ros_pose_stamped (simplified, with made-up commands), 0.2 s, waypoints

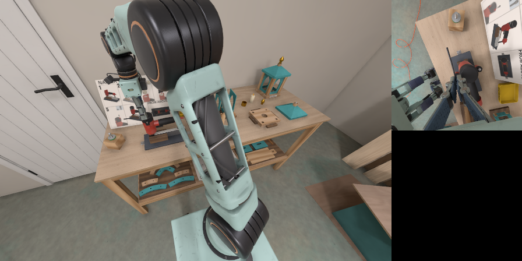R 513 203 230, 0 0 -100, 100 -7 0, 3. Base. Camera -3 111 616, 66 -20 -72, -30 -96 0
pose: {position: {x: 0.5134, y: 0.2028, z: 0.2303}, orientation: {x: -0.732, y: -0.681, z: 0.000, w: 0.001}}
gripper: {position: 0.0029}
base: {forward: 0.0000, left: 0.0000, turn_left: 0.000}

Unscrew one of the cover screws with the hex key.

pose: {position: {x: 0.5153, y: 0.2022, z: 0.2303}, orientation: {x: -0.879, y: -0.476, z: 0.000, w: 0.001}}
gripper: {position: 0.0000}
base: {forward: 0.0000, left: 0.0001, turn_left: 0.000}
